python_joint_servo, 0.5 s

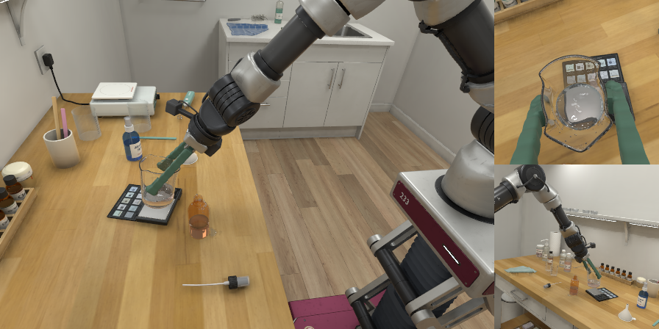R joints 7 44 -6 97 -49 -1 -129, 737 -141 125, 61 -16 -78, -21 -98 4, 69. Torso joints 294. Camera 656 421 567, -17 -79 -59, -99 16 6
arm.servo_j([0.117, 0.762, -0.097, 1.698, -0.855, -0.012, -2.243])
arm.gripper.move(0.069)
torso.move(0.294)

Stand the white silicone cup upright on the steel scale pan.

arm.servo_j([0.447, 0.865, 0.375, 1.520, -0.905, 0.333, -2.432])
arm.gripper.move(0.060)
